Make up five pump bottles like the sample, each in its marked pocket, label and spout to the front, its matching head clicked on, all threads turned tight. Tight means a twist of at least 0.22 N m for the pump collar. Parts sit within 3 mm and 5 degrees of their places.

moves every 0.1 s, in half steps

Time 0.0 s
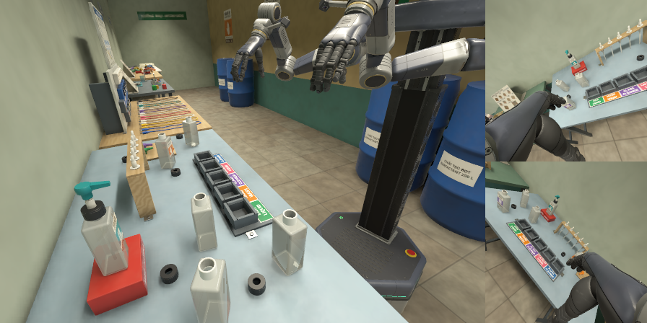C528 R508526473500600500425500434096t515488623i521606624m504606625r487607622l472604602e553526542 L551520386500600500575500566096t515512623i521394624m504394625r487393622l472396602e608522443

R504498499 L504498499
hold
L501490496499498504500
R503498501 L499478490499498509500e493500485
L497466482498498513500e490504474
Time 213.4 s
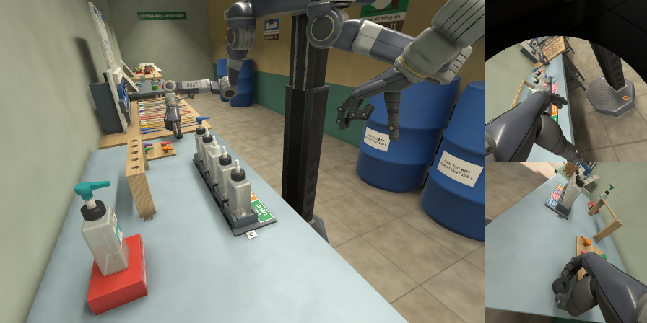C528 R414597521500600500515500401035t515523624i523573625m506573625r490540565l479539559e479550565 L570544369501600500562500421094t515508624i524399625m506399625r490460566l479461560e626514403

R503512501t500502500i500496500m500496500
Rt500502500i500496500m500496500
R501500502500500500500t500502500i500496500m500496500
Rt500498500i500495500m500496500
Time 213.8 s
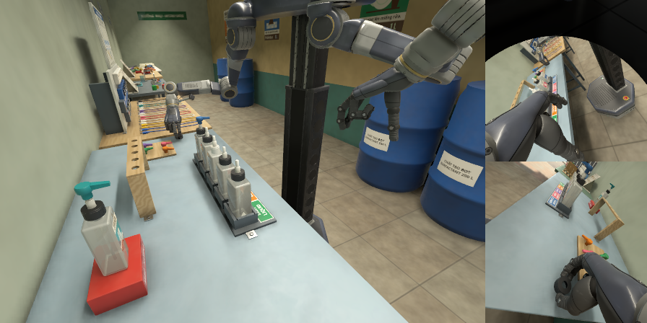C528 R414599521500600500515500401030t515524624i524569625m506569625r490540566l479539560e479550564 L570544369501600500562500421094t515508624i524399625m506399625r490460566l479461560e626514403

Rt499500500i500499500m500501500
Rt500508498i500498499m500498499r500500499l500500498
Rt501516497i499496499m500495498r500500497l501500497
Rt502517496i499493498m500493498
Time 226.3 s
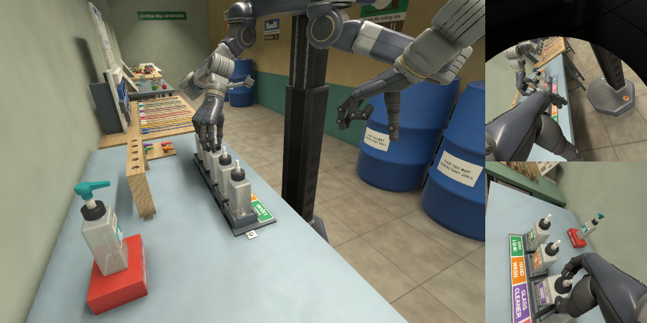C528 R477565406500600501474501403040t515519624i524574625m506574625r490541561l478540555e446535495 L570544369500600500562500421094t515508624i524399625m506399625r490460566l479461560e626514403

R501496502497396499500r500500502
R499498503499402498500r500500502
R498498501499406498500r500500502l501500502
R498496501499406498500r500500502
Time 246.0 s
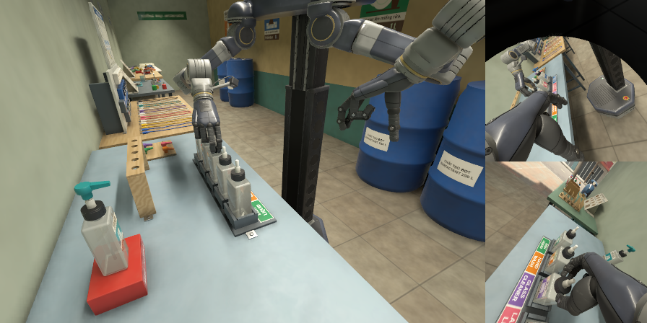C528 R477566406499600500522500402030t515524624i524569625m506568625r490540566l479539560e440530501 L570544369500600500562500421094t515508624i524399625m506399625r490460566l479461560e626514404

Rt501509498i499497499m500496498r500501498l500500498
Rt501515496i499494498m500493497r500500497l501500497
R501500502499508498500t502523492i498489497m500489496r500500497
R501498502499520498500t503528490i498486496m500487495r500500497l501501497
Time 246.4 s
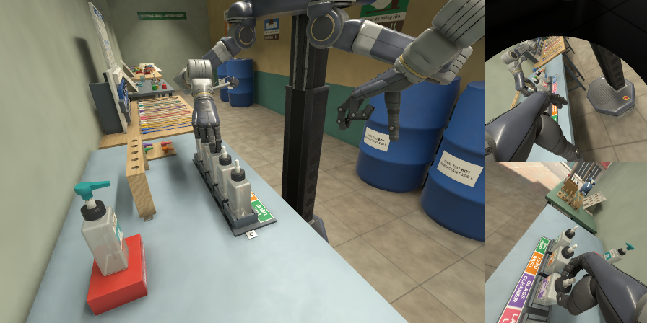C528 R477566406500600500518500402026t515527623i524569625m506567624r490540563l479539557e440531501 L570544369501600500562500421094t515508624i524399625m506399625r490460566l479461560e626514404

R501498504500536500500t503528490i498484496m499485495r500500497
R501498504501550502500t503528490r500500497l500500498e510508486
R501500502501558502500r500500497l500500498
R501500502500560500500l500500498
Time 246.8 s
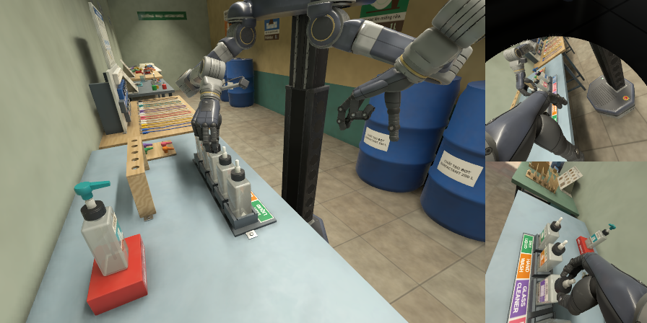C528 R477566406500600500480500402025t514527624i524568625m505566625r490540559l479540554e443533499 L570544369501600500562500421094t515508624i524399625m506399625r490460566l479461560e626514404

R501500502500560500500t504529489r500501497l500501498
R499500503500560500500e525506461
R499500503501562502500
R499500503501562502500t509529489i498487496r499501499l500501499
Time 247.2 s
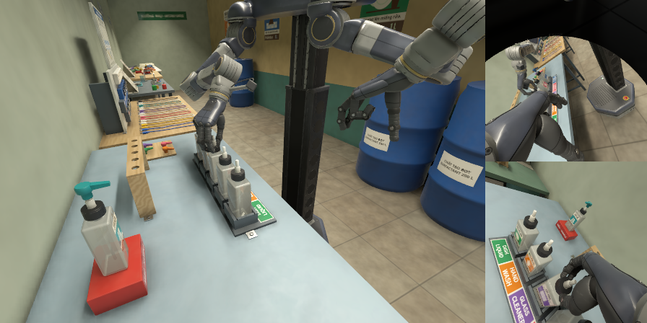C528 R477566405500600500440500420025t508527623i524566625m506567625r490541557l479541552e448535491 L570544369501600500562500421094t515508624i524399625m506399625r490460566l479461560e626514403

R499500504500562500500
R499500504500562500500t513529489r500501499e533496452
R501500504500554500500
R501498502500542500500t516528490i497487496m500486494r500501499l500500499
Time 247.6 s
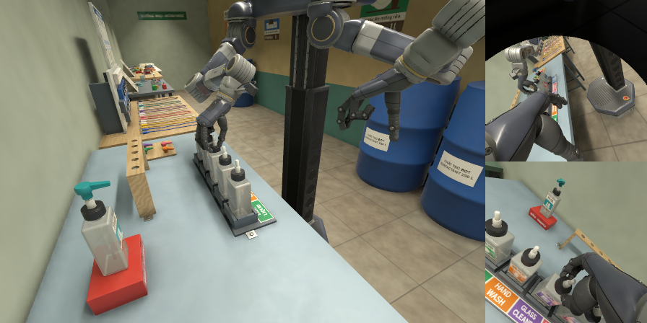C528 R477566406500600500413500451023t506529622i525566625m505566625r490542556l478542551e455535482 L570544369501600500562500421094t515508624i524399625m506399625r490460566l479461560e626514403

R499498503500526500500
Rt519529490m500486494
hold
Rt513526489i496482494m500495498
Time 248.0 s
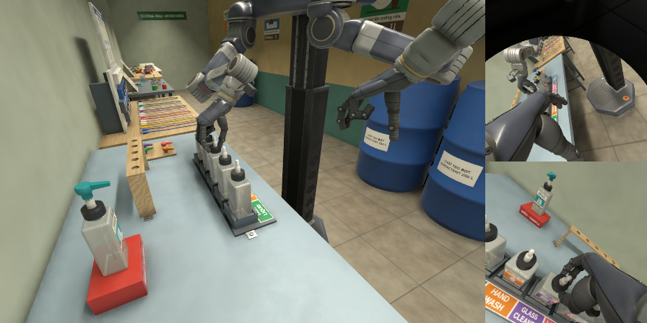C528 R476566406500600500409500458019t512531623i525569625m506560623r490543556l478542551e457535480 L570544369501600500562500421094t515508624i524399625m506399625r490460566l479461560e626514403

Rt512525490
R500500500500494500500t506512497i498491498m500498499
R501500502500482500500t500499500i501500500m501500500
R501502502500474500500t500498500i501501500m500502500
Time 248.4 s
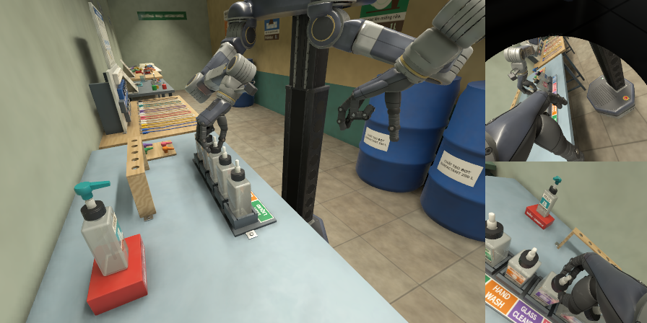C528 R476566406500600500412500452021t513530623i525570625m506561623r490543556l478542551e456535481 L570544369500600500562500421094t515508624i524399625m506399625r490460566l479461560e626514403

R501502504500472500500t499498500i500502500m500503500
R501500504500472500500t500497500i500504500m500505500e481496519
R501498504500474500500t501492500i499507500m500509501r500499502l500499502
R501498502500464500500t502492501i499505500m500509502r500499503l500499503
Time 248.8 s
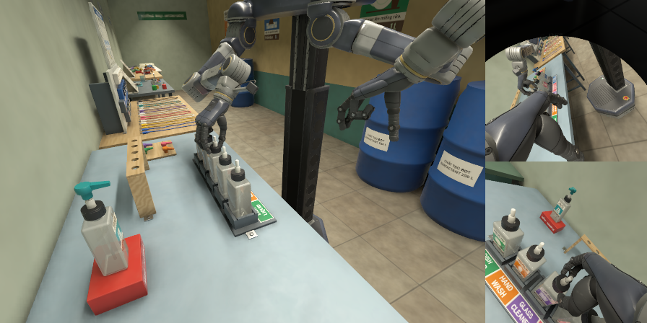C528 R477566406500600500426500432034t513523623i525576626m506568623r490542557l478541552e452535486 L570544369501600500562500421094t515508624i524399625m506399625r490460566l479461560e626514404

R501500502500446500500i499501500m500507502r500498507l501498506
R499498503500442500500i499498500m500504501l501499504
R499498504499450498500t501502501i499499500m501501501r500499507l501499505e473494536
R501498504497466499500t501506500i499494500m501496500
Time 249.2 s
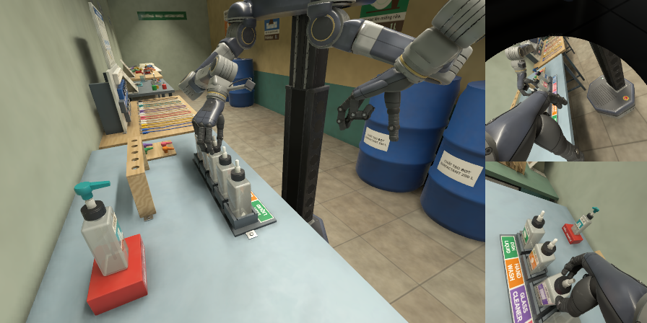C528 R476566406500600501455501411040t514520624i524576625m506574625r490540564l478540557e447535494 L570544369500600500562500421094t515508624i524399625m506399625r490460566l479461560e626514404

R501498502498482501500
Rt501505500i500495500m500495500l500500501
R501498502500502500500t500504500i500495500m500495500
R501500502500514500500t500499500i500494500
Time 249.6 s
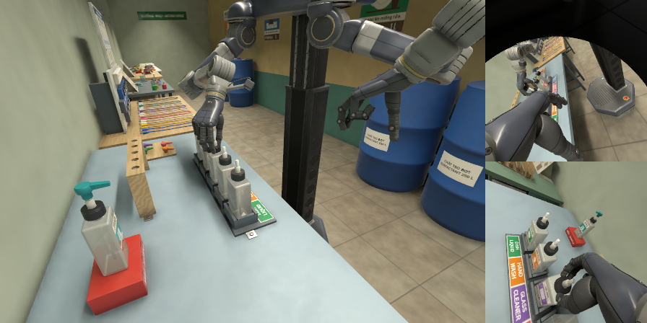C528 R477566406500600500462500408030t515525625i524570626m507568625r490540566l479539559e446534495 L570544369500600500562500421094t515508624i524399625m506399625r490460566l479461560e626514403

R499500503500526500500t500502500i500499500m500499500
R499500504500540500500t502515496i499495498m499495498r500500498l500500499
R501500504500554500500t504528491i499490497m499490496r500500497l501500497e525500461
R501500504500562500500t505533487i498484495m499486494r500500497
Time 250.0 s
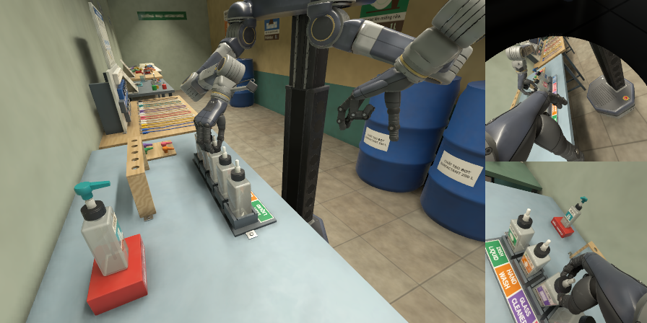C528 R477566406500600500433500426025t512528624i524568625m506567625r490540564l479539557e450535490 L570544369501600500562500421094t515508624i524399625m506399625r490460566l479461560e626514404

R501498502500564500500m499485493r500500497l501501497
R501498502500556500500t509530489i497483495m499484494r500500497
R499498503501544502500t513530489m500483493r500500497l500500498
R499498504501528502500t517530488r500500497l500500498
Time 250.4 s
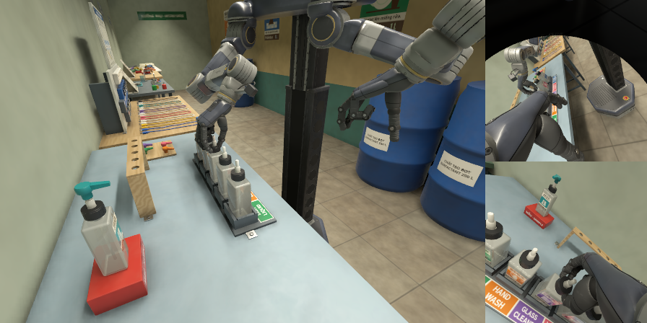C528 R477567405500600500411500455022t504529623i526565625m507567625r490540561l479540555e457536481 L570544368501600500562500421094t515508624i524399625m506399625r490460566l479461560e626514404

R499498504500514500500
Rt520531488r500501497l500501498
hold
Rt519531488
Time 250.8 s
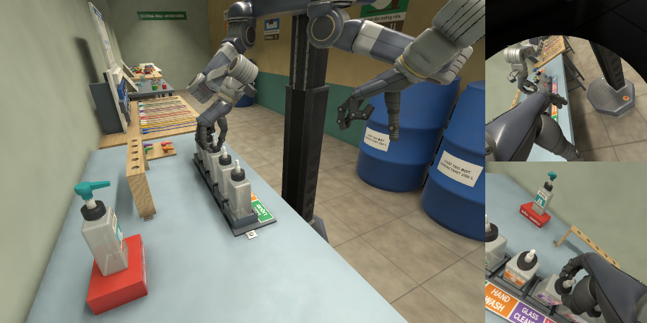C528 R477567406500600500409500458022t505529623i526565625m507567625r490541558l479541552e458536480 L570544369501600500562500421094t515508624i524399625m506399625r490460566l479461560e626514404

R499498504500494500500t511515497i497493498m499492497e492494500
R499498504500482500500t499500500i500501500m500500501r500499501l500500501e483494512
R499498504500474500500t500499500i500502500m500502500
R501498504500474500500t500498500i500503500m500503500
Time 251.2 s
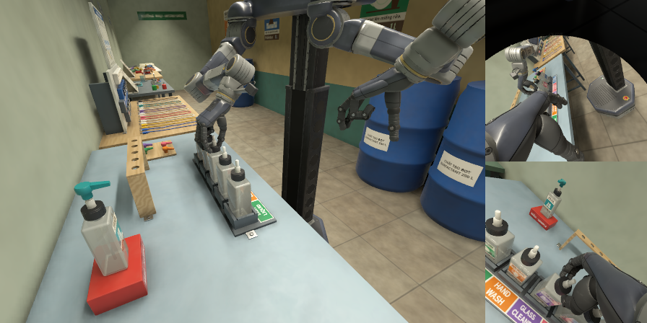C528 R476566406500600500417500445026t504527623i526568625m507568625r490540558l478541553e455535483 L570544369501600500562500421094t515508624i524399625m506399625r490460566l479461560e626514404

R501496502500478500500t500497500i500503500m500504500
R501494502500484500500t503490500i500508500m500508500r500500502l500500501
R501486504500490500500t507491501i499507500l500500502
R498474507t508494501i498505500m499504500r500501504l501498503
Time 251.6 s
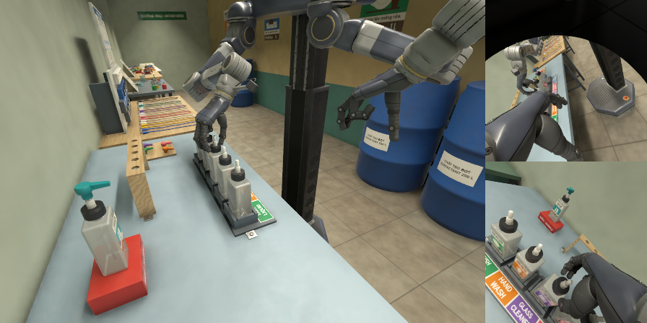C528 R476564406500600500423500436043t509518624i525575625m507576625r490540560l478541555e453535485 L570544369501600500562500421094t515508624i524399625m506399625r490460566l479461560e626514404

R486456517500494500500t506498501r500500504l501498503
R469442535500488500500t504500500i499500500m499499500r500500504l500499504
R448444556499480498500l500500502e453488557
R433454573500474500500r500500502l500500502e445494586
